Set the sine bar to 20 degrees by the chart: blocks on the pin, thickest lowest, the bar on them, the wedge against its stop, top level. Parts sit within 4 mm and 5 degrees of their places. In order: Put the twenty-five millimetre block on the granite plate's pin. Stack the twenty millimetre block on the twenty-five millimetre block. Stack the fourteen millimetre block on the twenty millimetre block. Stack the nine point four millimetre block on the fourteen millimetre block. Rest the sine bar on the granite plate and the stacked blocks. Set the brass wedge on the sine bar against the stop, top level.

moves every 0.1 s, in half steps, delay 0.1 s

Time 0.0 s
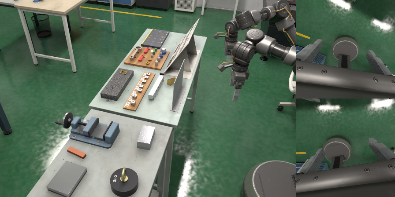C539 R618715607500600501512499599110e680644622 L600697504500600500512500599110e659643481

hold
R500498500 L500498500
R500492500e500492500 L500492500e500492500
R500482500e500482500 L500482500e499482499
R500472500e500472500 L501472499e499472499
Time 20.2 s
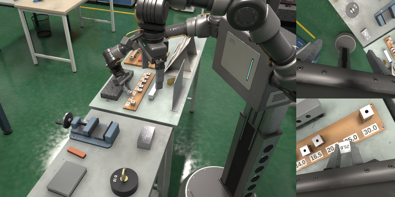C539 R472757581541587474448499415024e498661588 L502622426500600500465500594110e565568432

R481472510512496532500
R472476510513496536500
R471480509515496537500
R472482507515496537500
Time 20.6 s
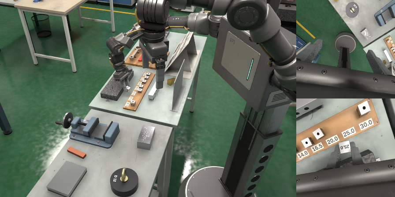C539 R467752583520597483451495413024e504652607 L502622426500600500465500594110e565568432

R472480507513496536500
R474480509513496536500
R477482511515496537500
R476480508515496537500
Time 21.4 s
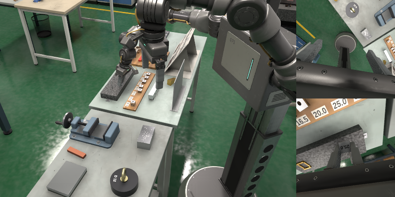C539 R456744586469595504460491409024e514647622 L502622426500600500465500594110e565568432

R476478508517496534500
R475476510517496534500
R475476510517496534500
R476476508517496534500
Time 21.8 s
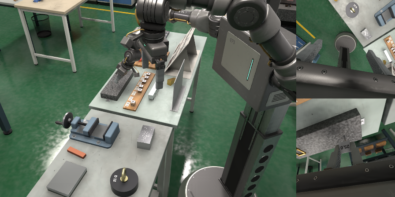C539 R451739588447584514465493407024e517647625 L502622426500600500465500594110e565568432

R476474508519496536500
R476472508519496536500
R476472508519496536500
R479474508517496534500
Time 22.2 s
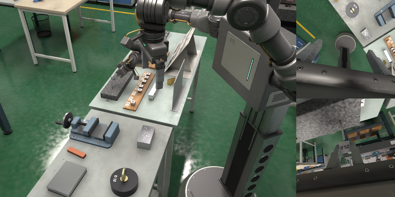C539 R446734590428566522469497405024e518649626 L502622426500600500465500594110e565568432

R482482505516498530500
R488500505511500523500
R493508502506500514500
hold
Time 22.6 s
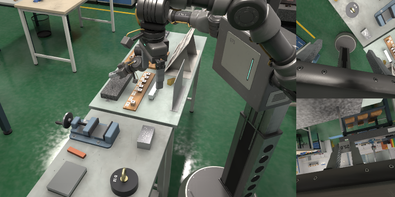C539 R443733591418551526469500405024e518652625 L502622426500600500465500594110e565568432

hold
hold
hold
hold
R500514500501500501504
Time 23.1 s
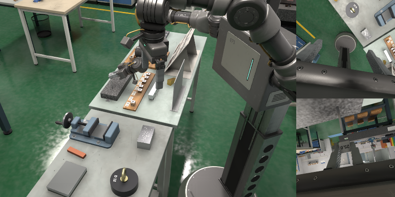C539 R443733591418551526470500405024e518652625 L502622426500600500465500594110e565568432

R500526500
R501532499
R500530500
R501538499e494524486
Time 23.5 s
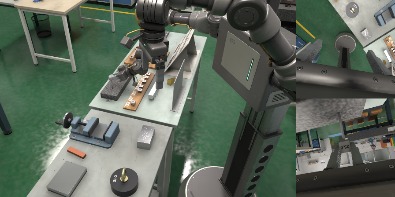C539 R443738591418550527469500405024e516655622 L502622426500600500465500594110e565568432

R501548499e493534481
R499560499e489538474
R500562500e487536470
R500550500
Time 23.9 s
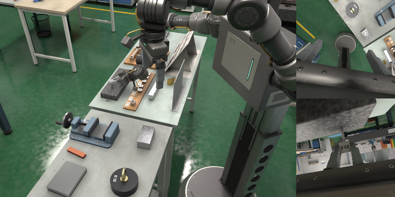C539 R443749591418550527470500405024e514662617 L502622426500600500465500594110e565568432

R500532500
R500516500
hold
R500502500
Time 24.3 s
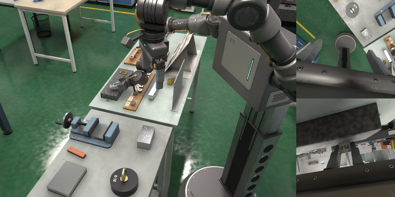C539 R443755591418550527469500405024e513665615 L502622426500600500465500594110e565568432

hold
hold
R500502500500500500517
hold
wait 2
